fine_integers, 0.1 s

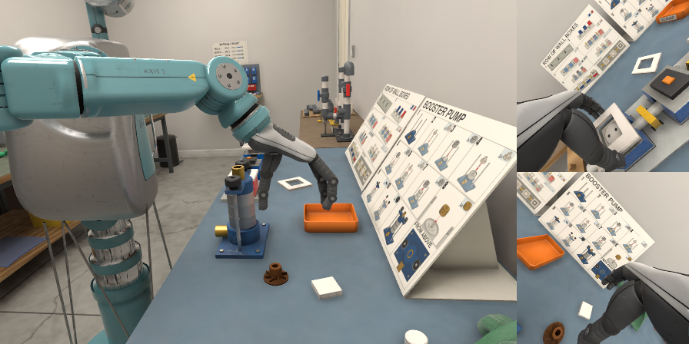R 420 -472 154, 0 0 -100, 97 -25 0, 89, tips 15 -5 124, 21 99 125, 4 99 125. L 495 220 95, 2 5 -100, -94 33 0, 78, tips 15 -1 124, 21 -94 126, 4 -94 125. Base. Camera 263 -971 382, 19 93 -31, 97 -22 -7
42024,-47213,15406,24832,19196,-42,8925,1480,-533,12423,2104,9877,12538,404,9906,12522,49497,22016,9509,-17902,25281,427,7783,1474,-92,12424,2093,-9353,12557,431,-9398,12505,0,0,0

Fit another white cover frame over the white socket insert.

42021,-47215,15400,24833,19196,-43,8925,1486,-532,12425,2098,9873,12540,409,9926,12521,49542,21926,9309,-17911,25278,423,6319,1522,-961,12491,2079,-8768,12566,430,-9115,12504,0,6,0
